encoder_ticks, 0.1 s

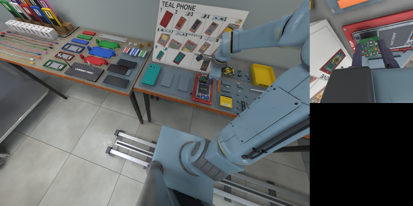R joints 17 17 27 114 -26 59 90, 479 37 863, 1 0 -100, -100 0 -1, 37. Torso joints 343. Base. Camera 0 204 1310, 44 14 -89, 31 -95 0
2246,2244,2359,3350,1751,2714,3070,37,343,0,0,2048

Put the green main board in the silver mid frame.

2241,2254,2353,3358,1748,2700,3085,31,343,0,0,2048
